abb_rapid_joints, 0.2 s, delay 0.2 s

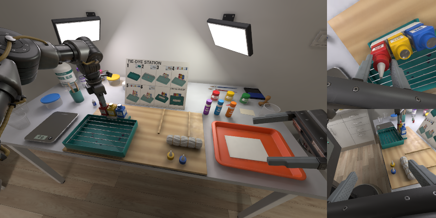R joints 44 74 -10 141 -51 33 -86, 355 -219 301, 13 90 -42, 99 -13 3, 110. L joints 113 26 -137 58 -69 36 -102, 649 400 135, 0 1 -100, -68 -73 -1, 38. Torso joints 606. Camera 134 9 561, 76 8 -65, 11 -99 0
T_ROB_R: MoveAbsJ [43.8,74.3,-9.8,141.0,-50.6,32.9,-85.7], vmax, fine, tool0;
T_ROB_R: g_MoveTo 110.0;
T_ROB_L: MoveAbsJ [112.7,25.8,-136.8,58.3,-69.1,35.6,-102.3], vmax, fine, tool0;
T_ROB_L: g_MoveTo 38.3;
Set_torso [606.0];

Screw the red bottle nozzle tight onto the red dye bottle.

T_ROB_R: MoveAbsJ [43.8,74.3,-9.8,141.0,-50.6,32.9,-85.6], vmax, fine, tool0;
T_ROB_L: MoveAbsJ [110.1,27.3,-128.3,55.6,-76.2,30.1,-71.6], vmax, fine, tool0;
